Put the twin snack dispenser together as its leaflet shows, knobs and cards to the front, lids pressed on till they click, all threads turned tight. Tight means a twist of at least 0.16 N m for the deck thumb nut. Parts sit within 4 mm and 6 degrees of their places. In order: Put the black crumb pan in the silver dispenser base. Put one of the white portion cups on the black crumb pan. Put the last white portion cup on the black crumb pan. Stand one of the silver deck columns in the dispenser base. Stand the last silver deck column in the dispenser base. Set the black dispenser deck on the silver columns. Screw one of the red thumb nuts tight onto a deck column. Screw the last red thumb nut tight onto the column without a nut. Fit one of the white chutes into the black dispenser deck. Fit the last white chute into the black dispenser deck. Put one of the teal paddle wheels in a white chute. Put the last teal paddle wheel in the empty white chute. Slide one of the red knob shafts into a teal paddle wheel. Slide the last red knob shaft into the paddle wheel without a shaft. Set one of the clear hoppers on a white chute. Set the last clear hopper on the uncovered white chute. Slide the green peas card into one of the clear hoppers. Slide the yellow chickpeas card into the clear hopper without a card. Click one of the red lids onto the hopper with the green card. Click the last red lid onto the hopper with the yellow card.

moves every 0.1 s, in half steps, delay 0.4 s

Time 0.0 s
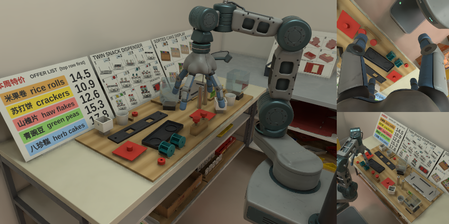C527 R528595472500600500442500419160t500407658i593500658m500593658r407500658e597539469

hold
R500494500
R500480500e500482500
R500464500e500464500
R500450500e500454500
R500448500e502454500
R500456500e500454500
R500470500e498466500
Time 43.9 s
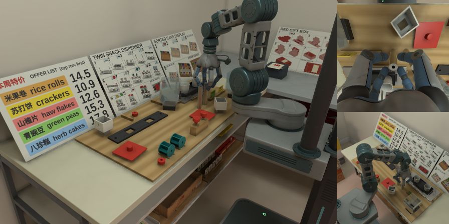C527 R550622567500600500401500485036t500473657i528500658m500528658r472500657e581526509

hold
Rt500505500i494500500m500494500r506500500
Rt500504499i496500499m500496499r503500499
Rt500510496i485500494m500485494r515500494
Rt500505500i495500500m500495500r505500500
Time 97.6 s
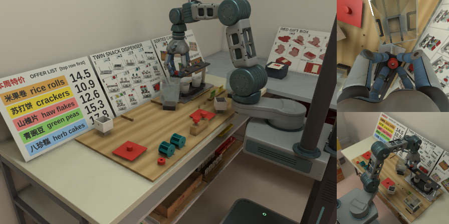C527 R514608578499600500433499575037t500472657i528500657m500528657r472500657e564531528

R500498500500384500500
R500500502498382500500
R500500500500382500500
R500500500500382500500
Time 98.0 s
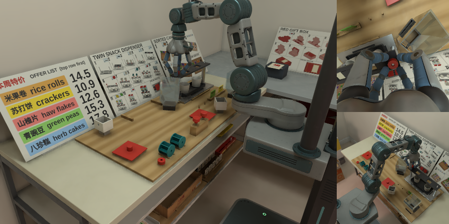C527 R514608578500600500400500497037t500472657i528500657m500528657r472500657e566530530

R502500500500382500500e507498508
R500498500500384500500
R500500500500384500500
R500500500500382500500
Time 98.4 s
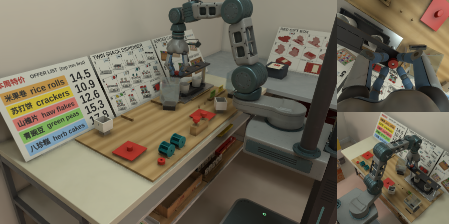C527 R514608578500600500438500422037t500472657i528500657m500528657r472500657e568530533

R502498500500382500500
R500498500500408500500
R500500500500454502500
hold
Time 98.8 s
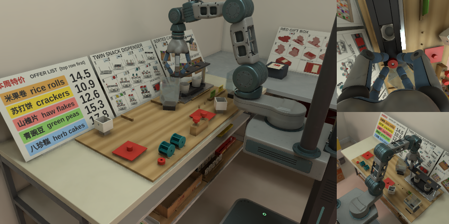C527 R514608578501600500519500402037t500472657i528500657m500528657r472500657e570530535

hold
hold
hold
hold
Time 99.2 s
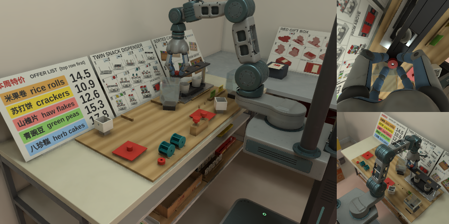C527 R514608578500600500567500426037t500472657i528500657m500528657r472500657e572530537

R500502500
hold
hold
hold
R500500500500502500500t500510500i495500500m500490500r510500500
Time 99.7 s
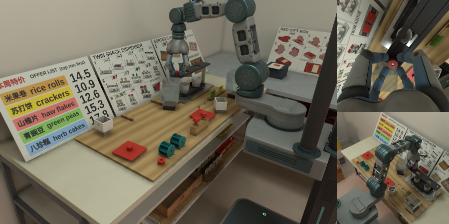C527 R514608578500600500566500425037t500472657i528500657m500528657r472500657e572530537

R500500500500512500500
R500500500500552500500t500504500m500496500r504500500
R500500500500592500500i495500500m500501500r499500500
R500500500500612498500i495500500
R500500500500618498500i498500500m500499500r501500500e483502482
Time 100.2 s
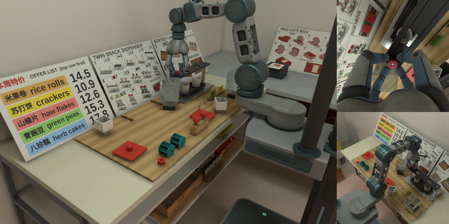C527 R514608578500600500564500423025t500478657i525500657m500522657r478500657e571530537

R500500500500618500500t500506498i492500496m500490496r510500496
R498500498500618500500t500512495i484500491m500481491r519500491
R500500500500618500500t500516493i477500487m500476487r525500487
R500498500500618500500r523500487
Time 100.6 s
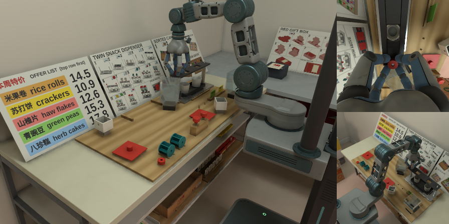C527 R514608579501600500493500400026t500478657i521500658m500523658r477500658e569530534

R500498500500618500500t500513493
R500498500500616500500r522500488
R500498500500616500500
R500498500500618500500
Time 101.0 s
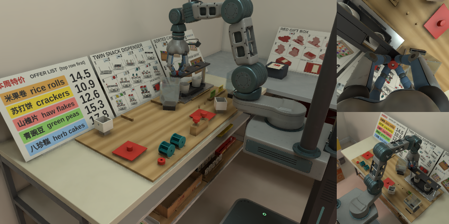C527 R514608578500600500419500441021t500481656i520500657m500520657r480500657e567530531

R500498500500618500500
R500498502500618500500
R500498502500618500500
R500498502500618500500e488506487
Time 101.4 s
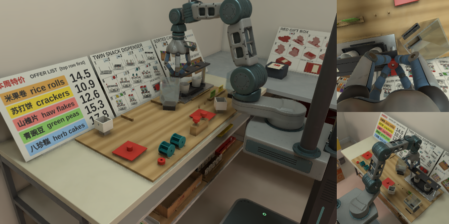C527 R514608578500600500403500523021t500481656i520500657m500520657r480500657e565531529

R500498500500618500500
R500498500500618500500
R500498502500618500500
R500498500500618500500
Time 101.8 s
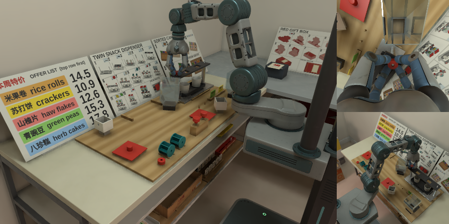C527 R514608578500600500455500589021t500480656i520500657m500520657r480500657e563532527

R502498500500616500500
R502498500500616500500
R502498500502618500500
R502498500502618500500
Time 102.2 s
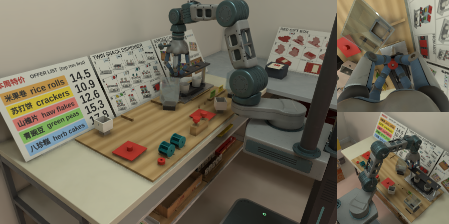C527 R514608578500600500539500592021t500481656i519500657m500520657r480500657e562533526

R502498500500618500500
R502498500500618500500
R500498500500618500500
R500498500500610500500
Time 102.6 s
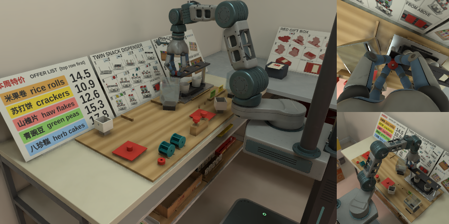C527 R514608578500600500595500530021t500481656i520500657m500520657r480500657e561533524

R500498500500570500500
hold
Rt500511495i483500490m501481490r519500490
Rt500509496i486500492m501485492r515500492
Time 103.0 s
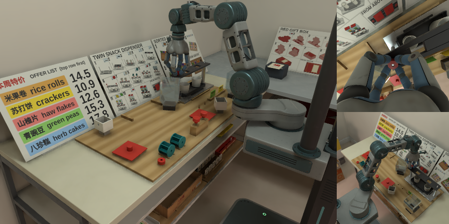C527 R514609578500600500585500448021t500481656i519500657m500520657r480500657e560534524

Ri486500493m501484492
Rm501484492
R500496500m501484492
Rm501484492
Rm501484492
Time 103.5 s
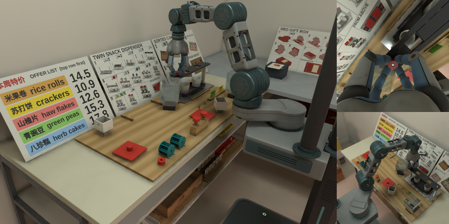C527 R514608578500600500579500439021t500480656i520500657m500520657r480500657e560534524

Rm501484492
Rm502484492
Rm502484492
Rt500505498i493500497m501492497r508500497
Rt500499500i499500500m500499500r499500500
R500496498500472500500t500498500i502500500m500502500r498500500
R500496498500426500500t500496500i504500500m500504500r496500500
R502498500500394500500t500496499i504500499m500504499r496500499e502500498
R502502500500384500500t500497500r496500500
R500502498500382500500t500497500i503500500m500503500r497500500
R500500500500382500500t500498501
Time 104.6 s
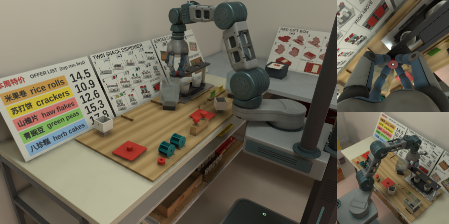C527 R514608578500600500592500460026t500478657i523500657m500523657r477500657e560534524

R500500502500382500500t500498501i502500501r498500501
R500500500500382500500t500498501i502500501
R500500500500382500500m500501500
R502498500500382500500
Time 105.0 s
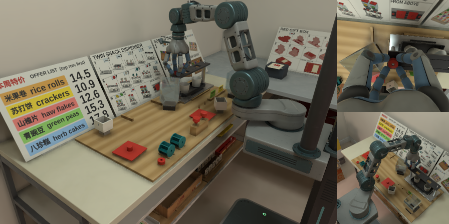C527 R514608578500600500590500544033t500474657i526500657m500526657r473500657e561533524

R500498500500382500500
R500500500498382500500
R500500500500382500500
R500500500500382500500
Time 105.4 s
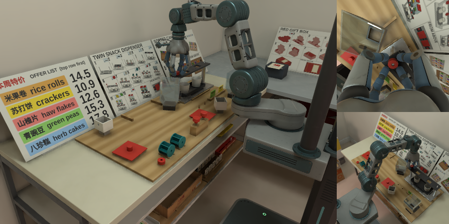C527 R514608578499600501524500597036t500472657i527500658m500527657r472500658e563532525

R500500500500384498500
R500500500500384498500e501498506
R500500500500382500500
R500498500500382500500
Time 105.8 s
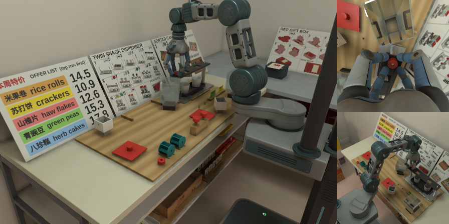C527 R514608578499600500441500581036t500472657i528500658m500528657r472500658e564531527

R502500500500382500500
R502500500500382500500
R500498500500382500500
R500500500500382500500
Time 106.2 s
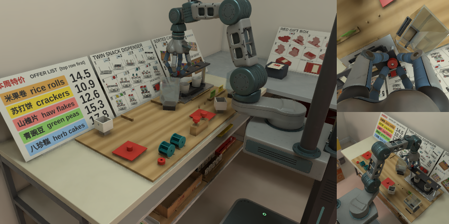C527 R514608578500600500400500507036t500472657i528500658m500528657r472500658e565531529

R500500500500382500500
R500500500500384500500e505500507
R500498500500384500500
R500500500500382500500
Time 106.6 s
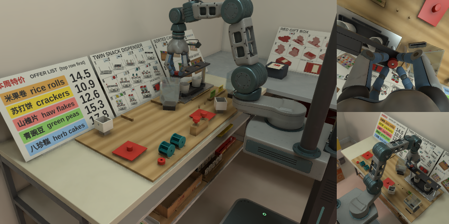C527 R514608578500600500430500428036t500472657i528500658m500528657r472500658e568530532

R502500502500382500500
R500500500500382500500
R498498500500408500500
R500498500500454500500
